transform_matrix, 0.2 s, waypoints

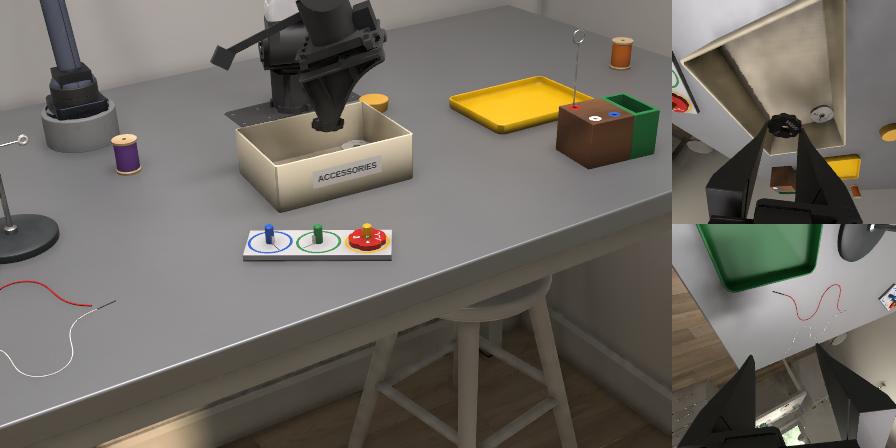R 339 -344 115, 40 40 -83, -19 92 35, 75. L 304 227 81, 16 28 -95, -83 56 3, 39. Camera 1210 -256 486, -78 42 -47, 49 87 -4
right matrix: -0.897 -0.191 0.398 0.339 -0.018 0.916 0.400 -0.344 -0.441 0.352 -0.826 0.115; gripper: 0.075
left matrix: -0.540 -0.827 0.155 0.304 -0.779 0.562 0.279 0.227 -0.318 0.030 -0.948 0.081; gripper: 0.039

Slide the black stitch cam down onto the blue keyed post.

right matrix: -0.897 -0.191 0.398 0.339 -0.018 0.916 0.400 -0.343 -0.441 0.352 -0.826 0.115
left matrix: -0.636 -0.753 0.168 0.309 -0.714 0.657 0.243 0.219 -0.294 0.035 -0.955 0.098; gripper: 0.029
